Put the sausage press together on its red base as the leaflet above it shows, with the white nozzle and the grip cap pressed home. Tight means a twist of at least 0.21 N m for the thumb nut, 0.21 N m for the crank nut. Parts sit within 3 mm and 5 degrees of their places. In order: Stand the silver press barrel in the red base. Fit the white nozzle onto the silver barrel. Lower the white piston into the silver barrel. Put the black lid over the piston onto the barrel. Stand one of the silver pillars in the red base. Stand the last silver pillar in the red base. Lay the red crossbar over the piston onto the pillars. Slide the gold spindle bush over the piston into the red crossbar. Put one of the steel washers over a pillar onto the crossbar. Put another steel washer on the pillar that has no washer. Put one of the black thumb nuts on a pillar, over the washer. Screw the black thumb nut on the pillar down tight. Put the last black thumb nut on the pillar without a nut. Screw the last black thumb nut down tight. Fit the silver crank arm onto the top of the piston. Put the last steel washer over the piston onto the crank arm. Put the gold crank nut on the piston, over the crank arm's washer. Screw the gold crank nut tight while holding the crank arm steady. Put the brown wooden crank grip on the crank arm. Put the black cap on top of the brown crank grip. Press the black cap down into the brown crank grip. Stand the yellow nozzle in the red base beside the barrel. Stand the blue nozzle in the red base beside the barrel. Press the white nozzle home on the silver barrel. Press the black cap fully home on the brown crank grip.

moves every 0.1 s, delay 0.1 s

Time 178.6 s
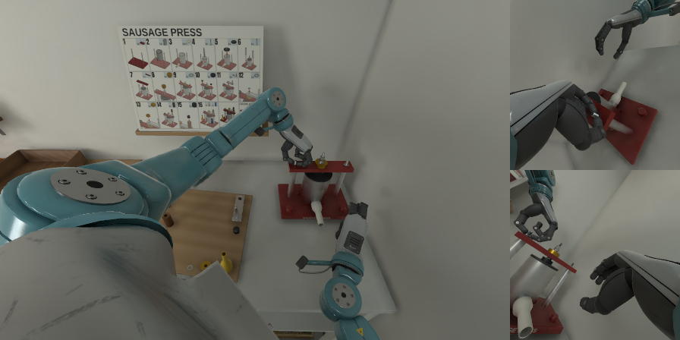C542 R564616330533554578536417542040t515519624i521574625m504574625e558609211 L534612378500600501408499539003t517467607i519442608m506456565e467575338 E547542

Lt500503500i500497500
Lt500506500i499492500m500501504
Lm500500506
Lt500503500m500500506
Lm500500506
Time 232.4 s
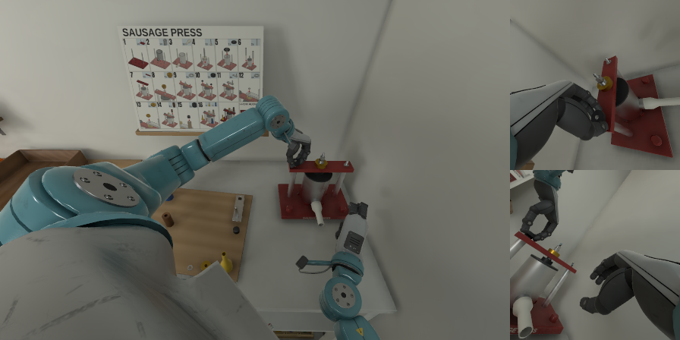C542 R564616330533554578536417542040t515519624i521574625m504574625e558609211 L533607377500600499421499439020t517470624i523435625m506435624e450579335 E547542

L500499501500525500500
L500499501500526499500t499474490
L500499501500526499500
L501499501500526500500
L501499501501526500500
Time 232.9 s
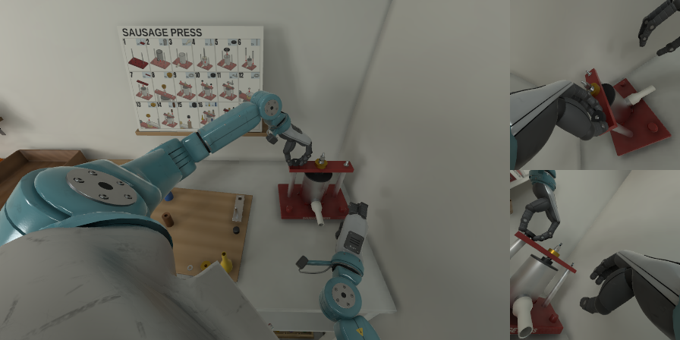C542 R564616330533554578536417542040t515519624i521574625m504574625e558609211 L533607377500600499402500481020t517471624i523436625m506435624e451576338 E547542

L501499501500526499500
L501499501500525500500
L501499501500524500500
L501499501500515500500
L501499501500506499500t498474490
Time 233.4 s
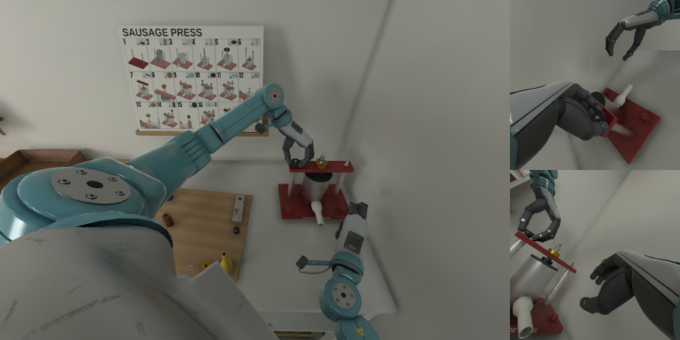C542 R564616330533554578536417542040t515519624i521574625m504574625e558609211 L533607377500600499404500529020t517471624i523436625m506435624e460573340 E547542

hold
hold
Lt498480493i499509497m500509497
Lt499493498i500503499m500503499
Lt500501500i500499500m500499500
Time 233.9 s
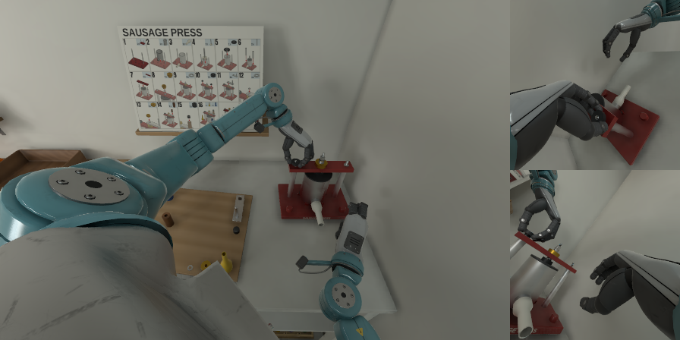C542 R564616330533554578536417542040t515519624i521574625m504574625e558609211 L533607377500600499405500531020t517471624i523436625m506435625e462572340 E547542

Lt500501500i500499500
Lt500501500i499498500m500498500
Lt500502500i499498500m500498500
Lt499506500i500494500m500494500
Lt498507500i500492500
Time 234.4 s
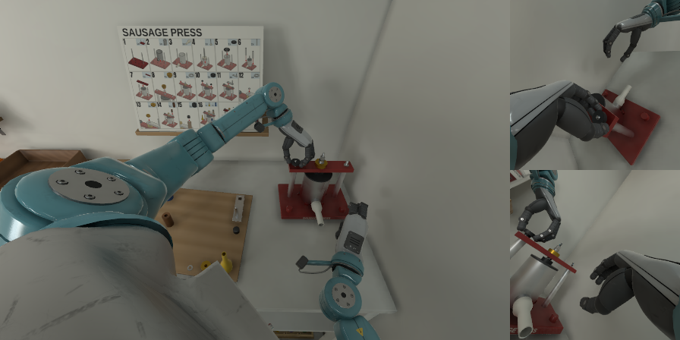C542 R564616330533554578536417542040t515519624i521574625m504574625e558609211 L533607377500600499405501531027t518474624i523433625m507432625e462572340 E547542

Li500495500
Lt498502500i500498500
L500500499500497501500
L500500500500482501500m500499500
L499501500500466500500
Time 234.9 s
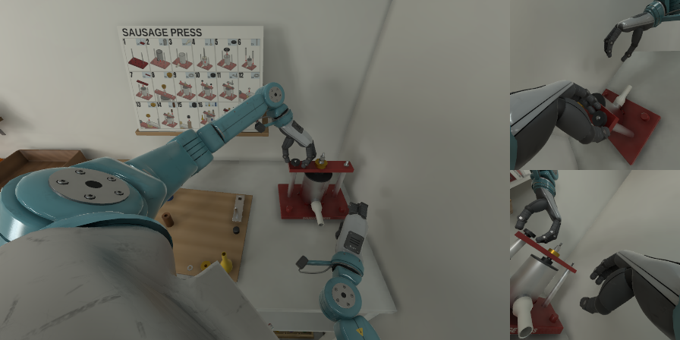C542 R564616330533554578536417542040t515519624i521574625m504574625e558609211 L534607377500600500404500527038t515480624i523427625m507427625e461572340 E547542

L499500500501458500500
L499500500500456500500
L500500500500456500500
L501500500500456500500
L501500500500455499500
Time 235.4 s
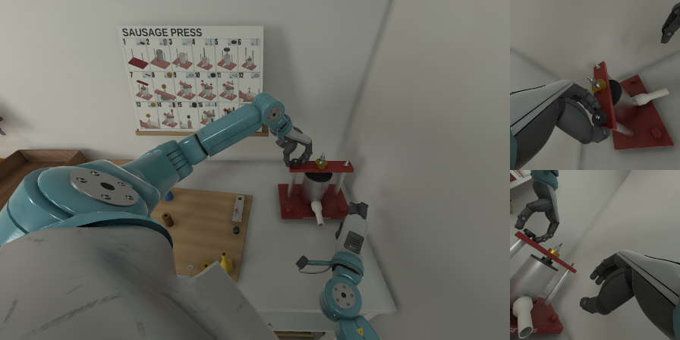C542 R564616330533554578536417542040t515519624i521574625m504574625e558609211 L533607377499600500412499452038t515480624i523427625m507426625e450577337 E547542

L500500500500458499500t500497500i500503500m500502500
L500499500500473500500t500492500i500508500m500508500
Lt500488500i500512500m500511500
L500500500500498500500t500489500i500512500m500511500
L500500500500501500500t500499500i500500499m500499500
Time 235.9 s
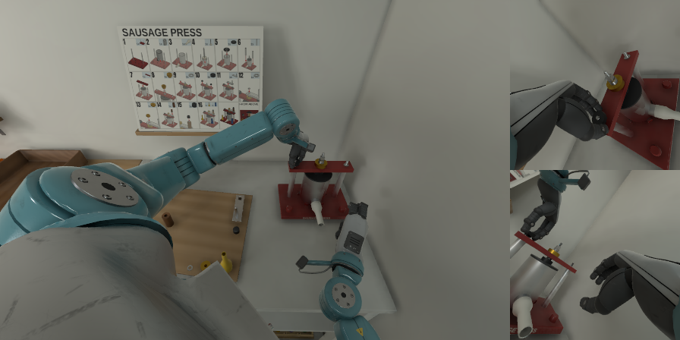C542 R564616330533554578536417542040t515519624i521574625m504574625e558609211 L533607377500600500445500417024t515474625i524435626m507435625e453580335 E547542

L500501500500510500500t501489496i499503498m500502498
L500501500500520500500t502478492i498508496m499507496
L500500501500524500500t503473490i498512496m499510495
L501500501500525500500t502476491
L501499501500526499500t502474491i499515496m500511496
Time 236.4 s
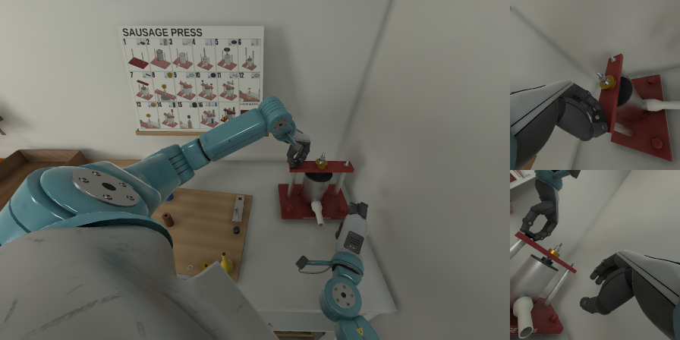C542 R564616330533554578536417542040t515519624i521574625m504574625e558609211 L533607377499600500427499432021t516471624i523435625m506436624e451579336 E547542

L501499501500526499500
L501499501500525500500
L501500500500525500500
L501500500500526500500
L501500500500526500500
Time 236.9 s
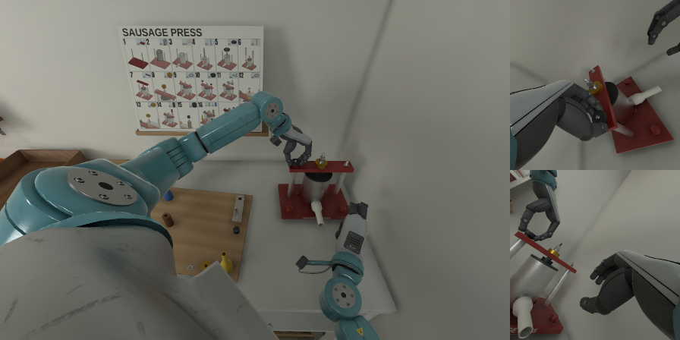C542 R564616330533554578536417542040t515519624i521574625m504574625e558609211 L533607377500600500403500476020t516472624i525436625m506437624e450575338 E547542

L501500500500525500500
L500500500500525500500t502476492i497512496m499508497
L500500500500526500500t502473490i497514495m499510496
L501500500500524500500t501476492i498512496m500508497
L501499500500515500500t501480494i498511497m500507498
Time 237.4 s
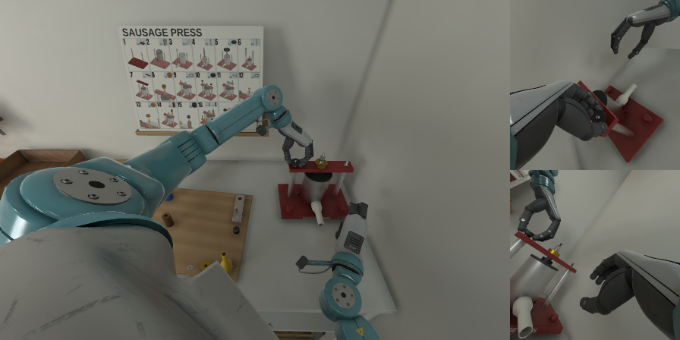C542 R564616330533554578536417542040t515519624i521574625m504574625e558609211 L533607377500600500403500523020t516471624i524436625m506437624e458573340 E547542

Lt501477492i498512496m500508497
Lt501475491i498513496m499509496
Lt502473490i498514495m500510495
Lt501480494i499511497m500508497
Lt500493498i499504499m500502499
Lt500501500i500499500m500499500
Lt500501500i500498500m500498500
L500500500t500501500i500498500m500498500
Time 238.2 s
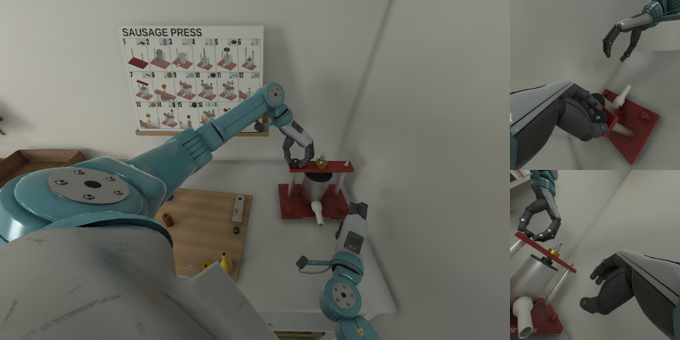C542 R564616330533554578536417542040t515519624i521574625m504574625e558609211 L533607377500600500405500531024t516474624i524434626m506435625e461571341 E547542

Lt500501500i500497500m500497500
Lt500505500i500495500m500494500
Lt500507500i500494500m500493501
Lt500505500
hold
L500500500500497500500m500499500
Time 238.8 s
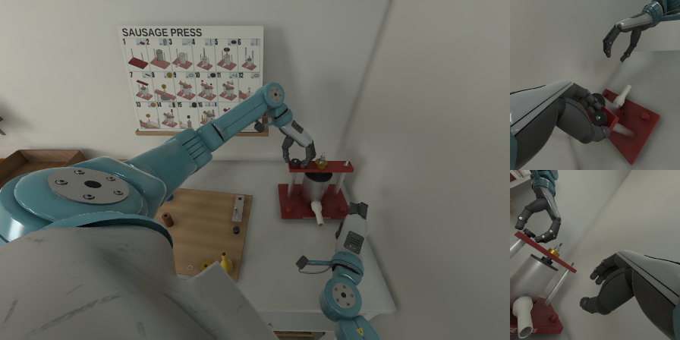C542 R564616330533554578536417542040t515519624i521574625m504574625e558609211 L533607377500600500405500531037t516480624i524428626m506428625e461571341 E547542

L500501500500482500500t500499500
L499501500500466501500
L499500500500458500500
L500499500500456499500
L501500499500456499500
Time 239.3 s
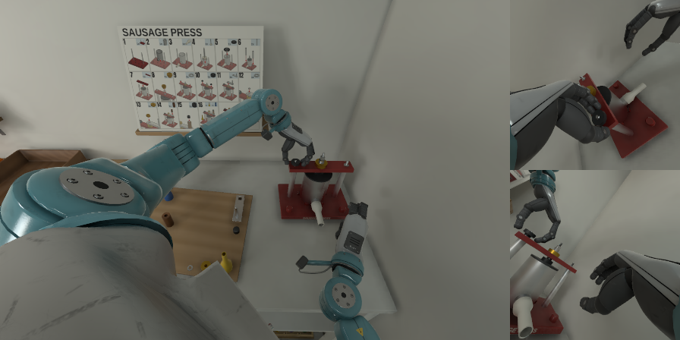C542 R564616330533554578536417542040t515519624i521574625m504574625e558609211 L533607377499600500400499490038t516480624i524427626m506427625e452574339 E547542

L501500499500456500500
L501500500500456500500
L500500501500458500500t499497500i500503500m500503500
L500500501500473499500t499492500i500509500m500509500
L500499500500489499500t500488500i500513500m500512500
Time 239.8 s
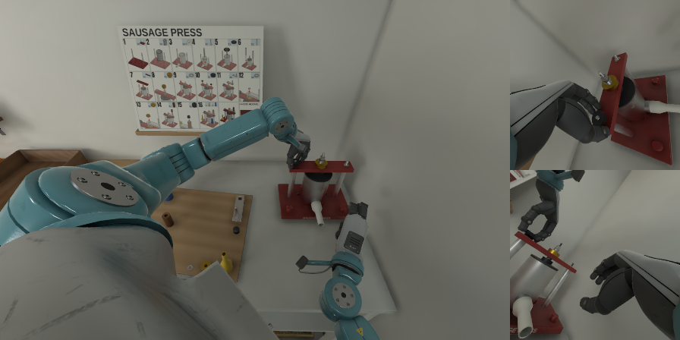C542 R564616330533554578536417542040t515519624i521574625m504574625e558609211 L533607377499600500437500422037t516479624i524427626m506427625e451578336 E547542

L500500500t500488500i500512500m500512500
L500500500500501501500t500501500i500501500m500503500
L500501500500510501500t501490497i499505498m500505497
L500501500500520500500t502478493i498510496m499509495
L500501500500525500500t502474490i498512495m499511494
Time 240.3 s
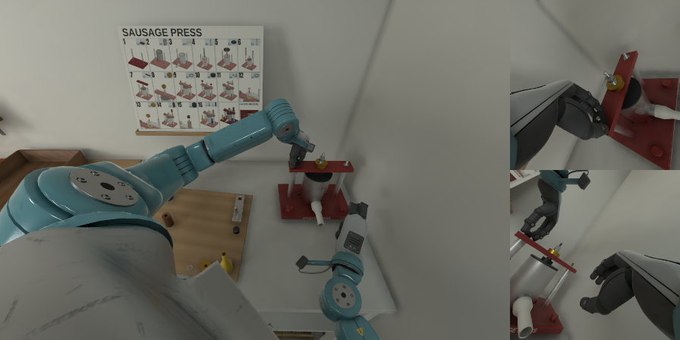C542 R564616330533554578536417542040t515519624i521574625m504574625e558609211 L533607377500600500441500420023t515474625i524436626m506436626e452579336 E547542

L500500500500526500500t502475491
L500500500499525500500t502474491i498513496m500513495
L500499500499525499500i498514496
L500499500500525499500t501474491i497514496
L500500500500526500500t501473490
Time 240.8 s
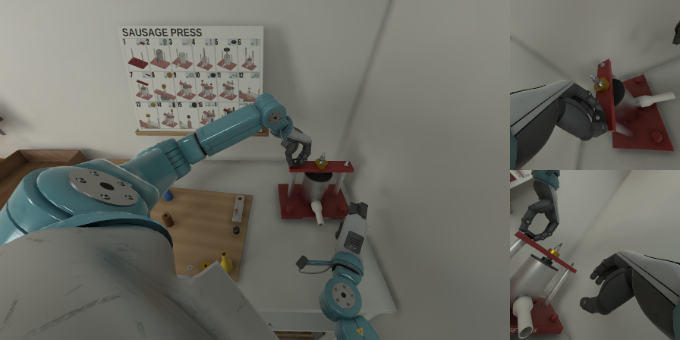C542 R564616330533554578536417542040t515519624i521574625m504574625e558609211 L533607377499600499413499450020t516472624i525437625m505436625e448575337 E547542

L500500500500526500500i497514495
L500500500500525500500m500513494
L500500500501525500500t502472490m500514494
L500500500501525500500
L500499500500526500500
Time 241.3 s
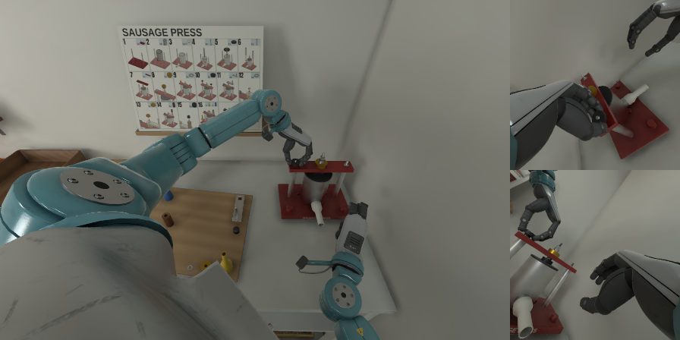C542 R564616330533554578536417542040t515519624i521574625m504574625e558609211 L533607377500600500400500500020t515472624i525437625m506436625e453573339 E547542

L500499500500524500500
L500499500500515500500
hold
hold
hold
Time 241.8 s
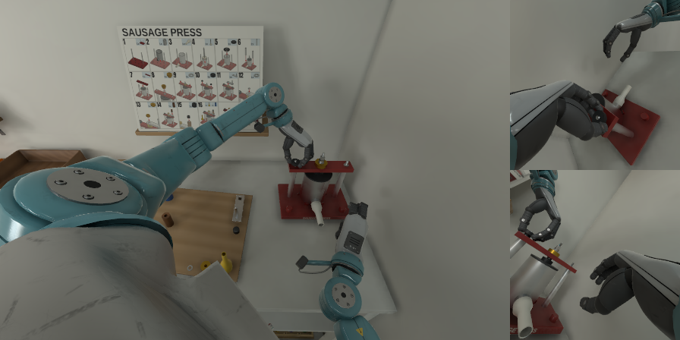C542 R564616330533554578536417542040t515519624i521574625m504574625e558609211 L533607377500600499405500531020t515472624i525437625m506436625e461571341 E547542

hold
hold
Lt502471489i497515495
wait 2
Lt500485496i498508498m500507497
Lt500501500i499500500m500501500
Li500499500m500499500
Lt500501500i500499500m500499500
Lt500501500i500498500m500498500
Lt500502500i500497500m500498500
Lt500508499i500491499m500492499
Lt500506500i499492499
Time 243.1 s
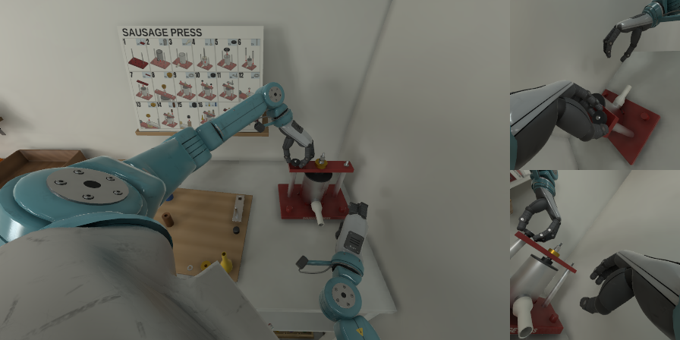C542 R564616330533554578536417542040t515519624i521574625m504574625e558609211 L533607377500600500405500531027t515475625i525433626m506433626e461571341 E547542

Lt500504500i499495500
Lm500498500
L500500500500491500500
L499500500500473501500t500499500
L499500500500461501500
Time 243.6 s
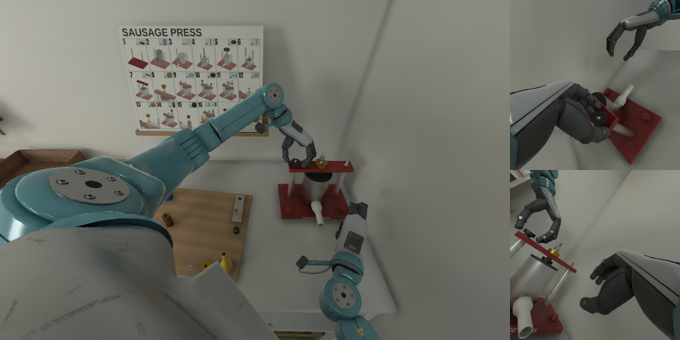C542 R564616330533554578536417542040t515519624i521574625m504574625e558609211 L533607377500600500402500521039t515480624i524426626m506426625e459571341 E547542

L500500499500457500500
L500500499500456499500
L500500500500456499500
L500500500500456500500
L501501500500455500500
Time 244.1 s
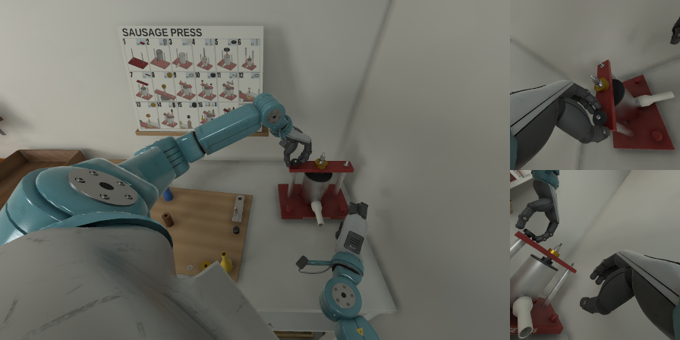C542 R564616330533554578536417542040t515519624i521574625m504574625e558609211 L533607377500600500416500445038t515480624i524427626m506426625e448574338 E547542

L501500500500465500500t500494500i500507500m500505500
L501499500500482500500t500489500i500513500m500511500
L500500501500494500500t500488500i500514500m500512500
Lt500492500i500507499m500511500
L499501500500505500500t500498499m501500500
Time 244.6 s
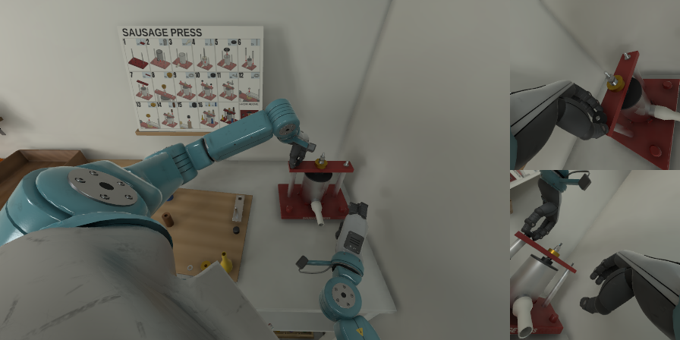C542 R564616330533554578536417542040t515519624i521574625m504574625e558609211 L533607377500600500445500416023t515474625i524436627m506435626e452578337 E547542

L499501500500516500500t501488496i498508497m500504497
L499501500500523500500t502477492i498513496m500508495
L500500500500525500500t502470489i497517494m499513494
L500500501500525500500
L500500501500526500500
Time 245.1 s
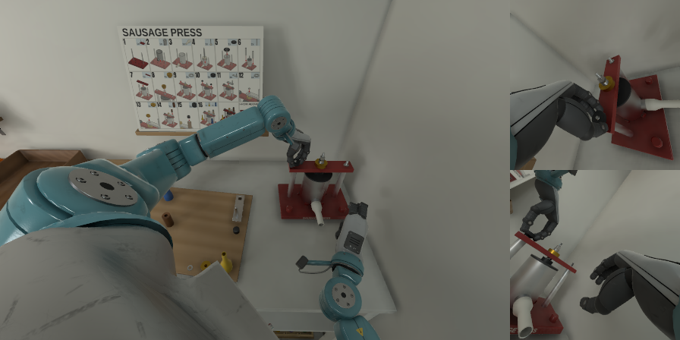C542 R564616330533554578536417542040t515519624i521574625m504574625e558609211 L533607377500600500421500439020t516472624i525437626m506436625e449576337 E547542

L499500501500526500500
L499500501500526499500
L500500501500525499500
L500500501500525500500
L500500501500526500500
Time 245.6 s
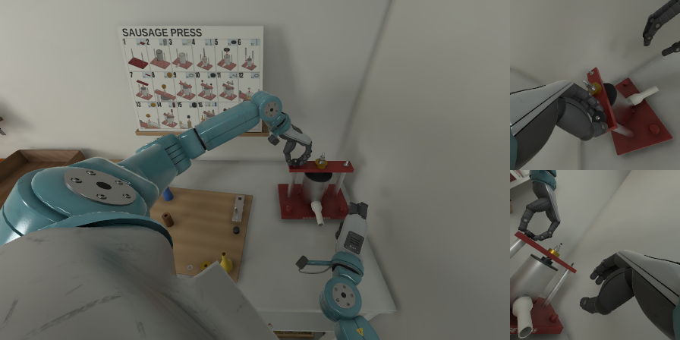C542 R564616330533554578536417542040t515519624i521574625m504574625e558609211 L533607377500600500402500481020t516472624i525437626m506436625e449573339 E547542

L500499501500526500500
L500499501500525500500
L500500501500525500500
L500499501500520500500
L500499501500511500500
